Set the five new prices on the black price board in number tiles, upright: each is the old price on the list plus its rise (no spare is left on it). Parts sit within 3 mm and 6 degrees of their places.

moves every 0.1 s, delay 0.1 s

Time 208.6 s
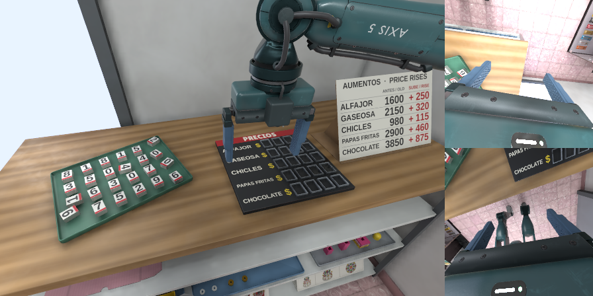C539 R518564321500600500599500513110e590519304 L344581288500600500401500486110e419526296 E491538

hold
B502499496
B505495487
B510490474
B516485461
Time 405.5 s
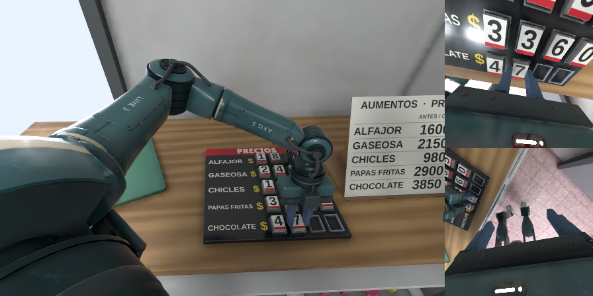C541 R583563275500600501575500434110e617518208 L545623319501598480600500503027e476544344 E540540

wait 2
L500502500500500500510
L500501500500500500509
hold
L500498499
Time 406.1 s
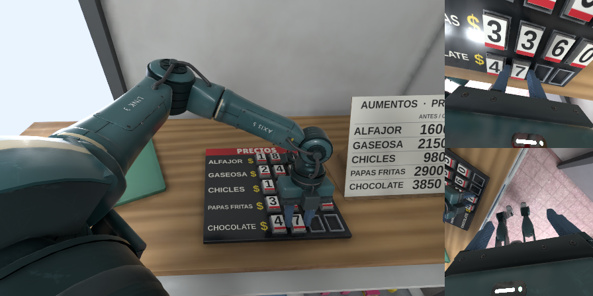C541 R583563275500600500575500434110e617518208 L545623319501598480600500503037e476544343 E540540

L500494500
L500490500
L500486500
L498483500
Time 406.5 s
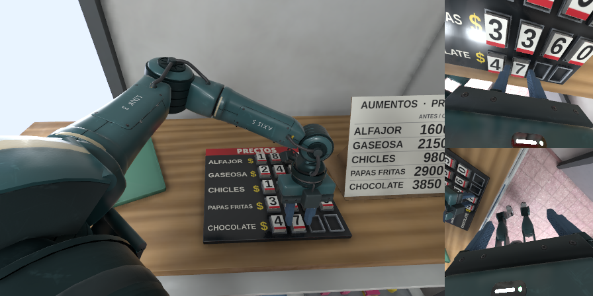C541 R583563275500600500575500434110e617518208 L545621319501598480600499503036e475543344 E540540

L492486502
L483490504501499500506
L466492507502497500500
L451492510502495500500
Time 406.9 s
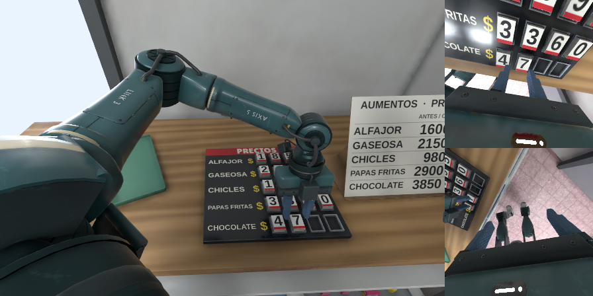C541 R583563275500600500575500434110e617518208 L541615319501598480600499504040e470540344 E540540

L442492512502495501500
L439494512503495501500
L438497512503494501500e435497486
L437499513503494501500e434500479
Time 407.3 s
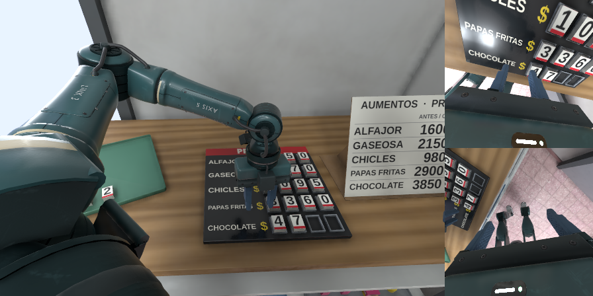C541 R583563275500600500575500434110e617518208 L518611324503599484599499511042e445538344 E540540

L437500513503495501500
L437500513503495502500
L436501513503494502500
L436501513503494502500
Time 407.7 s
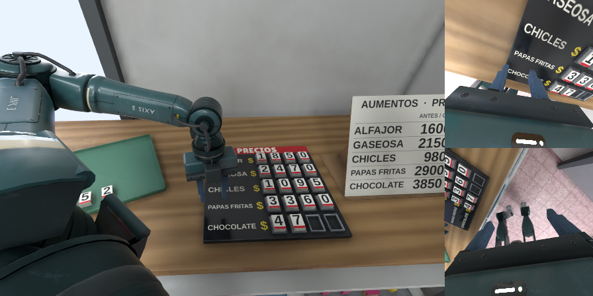C541 R583562275500600501575500434110e617517208 L491610330503599489598499520042e416539333 E540540

L436501513503495502500
L436501513503495502500
L435501513503494502500e467512444
L435502513503494502500e474512445
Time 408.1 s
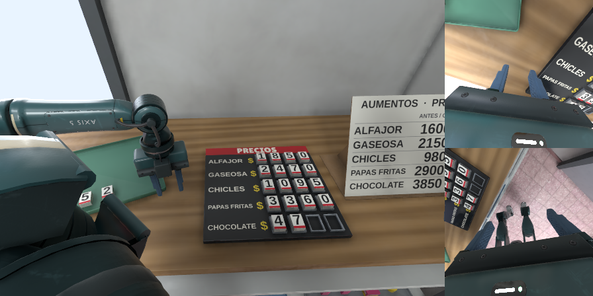C541 R583562275500600500575500434110e617517208 L463611336503600493596499528042e394545310 E540540

L436504513503495502500e481509450
L437507513502495502500e487505458
L441508512502495502500e492503467
L449508510502495502500e495502475
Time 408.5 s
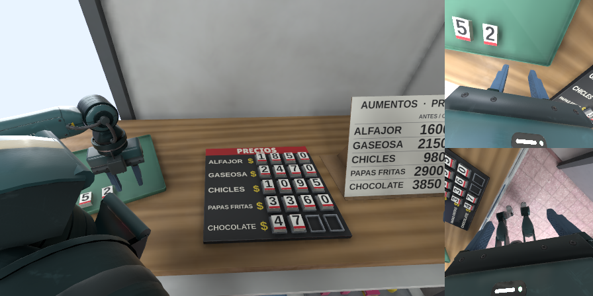C541 R583563275500600500575500434110e617518208 L436613341502600497593499536042e384550288 E540540

L463508508502497502500e497501484
L478508505502498501500
L490505502
hold
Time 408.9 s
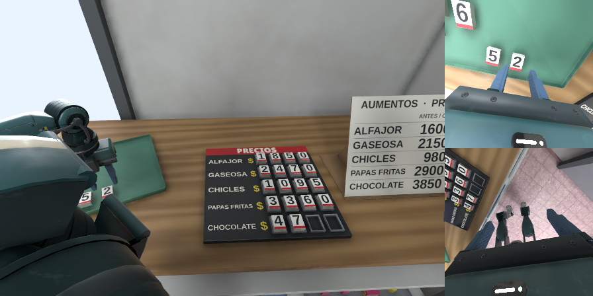C541 R583563275500600500575500434110e617517208 L419616344501600500591499541042e382550280 E540540

hold
hold
L500505501
L500510501
